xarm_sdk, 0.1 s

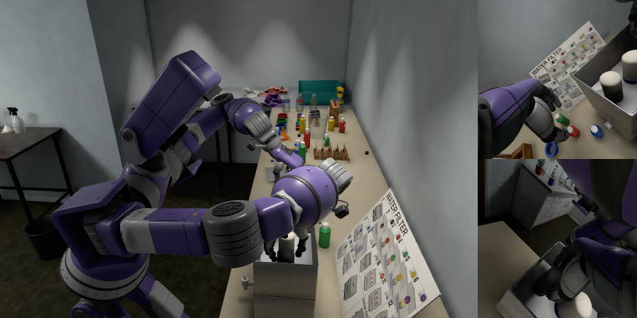R 441 -91 254, 0 1 -100, -97 -24 0, 45, tips 15 17 124, 24 77 125, 6 77 125, -10 41 65. L 438 200 273, 0 1 -100, -99 17 0, 45, tips 15 -16 124, 24 -77 125, 6 -77 126, -10 -40 66. Base. Camera 460 -735 818, -17 89 -43, 98 17 -4
right.set_servo_cartesian([441.1, -91.0, 253.6, -179.8, 0.3, -76.3])
right.set_gripper_position(400)
right.move_thumb(14.8, 16.7, 124.3)
right.move_index(23.6, 76.7, 125.4)
right.move_middle(5.9, 76.9, 125.4)
right.move_ring(-10.0, 40.6, 65.4)
left.set_servo_cartesian([438.2, 200.2, 273.4, 179.8, 0.4, -99.8])
left.set_gripper_position(402)
left.move_thumb(15.2, -16.5, 124.5)
left.move_index(23.7, -76.8, 125.3)
left.move_middle(5.8, -77.0, 125.5)
left.move_ring(-9.8, -39.9, 65.8)
base.move(0.0, 0.0, 0.0)

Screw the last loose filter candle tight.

right.set_servo_cartesian([441.7, -90.5, 253.6, -179.8, 0.1, -76.4])
right.set_gripper_position(380)
right.move_thumb(14.8, 18.7, 124.3)
right.move_index(23.6, 74.7, 125.4)
right.move_middle(5.9, 74.9, 125.5)
right.move_ring(-9.6, 41.0, 65.4)
left.set_servo_cartesian([438.1, 200.5, 273.4, 179.8, 0.3, -99.8])
left.set_gripper_position(400)
left.move_thumb(15.6, -16.1, 124.5)
left.move_index(23.7, -76.6, 125.2)
left.move_middle(5.8, -76.9, 125.5)
left.move_ring(-9.9, -39.9, 65.9)
base.move(0.0, 0.2, 0.0)
